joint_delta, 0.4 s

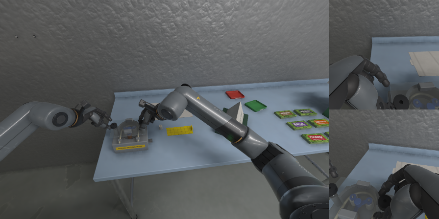R joints 36 43 -27 109 -134 72 -109, 567 -27 984, 4 56 -83, 98 -19 -8, 17, tips 17 23 124, 26 69 125, 6 44 75, -13 40 66. L joints 37 60 -29 99 -112 57 -125, 606 120 983, 1 -57 -82, -99 -14 9, 17, tips 16 -23 124, 26 -70 125, 6 -44 75, -13 -40 67. Torso joints 640. Base. Head -14 39. Camera 133 -21 1406, 75 -19 -63, -25 -97 0

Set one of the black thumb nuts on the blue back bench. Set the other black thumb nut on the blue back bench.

R495503503510480508532499t500500500i500500500m500500500r500500499 L503494488525499502507501t502500500i500500500m500500500r500500500 B500500500 E500500
